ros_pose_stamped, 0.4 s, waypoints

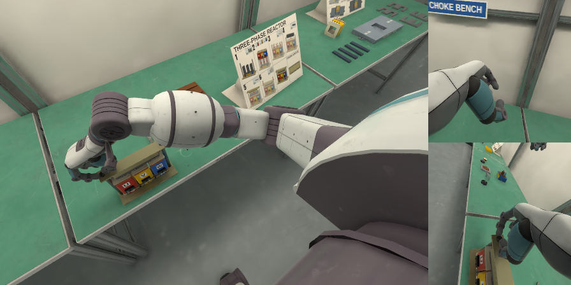R 540 78 930, 0 0 -100, 50 86 0, 0, tips 15 45 134, 34 68 135, 9 56 87. L 758 480 1144, 52 -52 -67, -84 -43 -32, 18, tips 24 -31 134, 25 -86 135, 8 -54 93. Base. Camera 128 -41 1500, 45 -32 -83, -58 -82 0
right_pose: {position: {x: 0.5397, y: 0.0784, z: 0.9296}, orientation: {x: -0.260, y: -0.966, z: 0.000, w: 0.001}}
right_gripper: {position: 0.0000}
right_thumb: {thumb_x: 0.0154, thumb_y: 0.0452, thumb_z: 0.1341}
right_index: {index_x: 0.0344, index_y: 0.0676, index_z: 0.1353}
right_middle: {middle_x: 0.0089, middle_y: 0.0558, middle_z: 0.0867}
left_pose: {position: {x: 0.7579, y: 0.4801, z: 1.1444}, orientation: {x: 0.748, y: -0.527, z: 0.398, w: 0.069}}
left_gripper: {position: 0.0180}
left_thumb: {thumb_x: 0.0240, thumb_y: -0.0314, thumb_z: 0.1336}
left_index: {index_x: 0.0253, index_y: -0.0855, index_z: 0.1347}
left_middle: {middle_x: 0.0084, middle_y: -0.0540, middle_z: 0.0928}
base: {forward: 0.0000, left: 0.0000, turn_left: 0.000}

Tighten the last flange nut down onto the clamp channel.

right_pose: {position: {x: 0.5394, y: 0.0789, z: 0.9297}, orientation: {x: -0.260, y: -0.966, z: 0.000, w: 0.001}}
right_gripper: {position: 0.0059}
right_thumb: {thumb_x: 0.0220, thumb_y: 0.0384, thumb_z: 0.1336}
right_index: {index_x: 0.0292, index_y: 0.0752, index_z: 0.1351}
right_middle: {middle_x: 0.0090, middle_y: 0.0558, middle_z: 0.0860}
left_pose: {position: {x: 0.7578, y: 0.4803, z: 1.1444}, orientation: {x: 0.748, y: -0.528, z: 0.398, w: 0.069}}
left_gripper: {position: 0.0185}
left_thumb: {thumb_x: 0.0240, thumb_y: -0.0307, thumb_z: 0.1335}
left_index: {index_x: 0.0250, index_y: -0.0856, index_z: 0.1347}
left_middle: {middle_x: 0.0084, middle_y: -0.0540, middle_z: 0.0929}
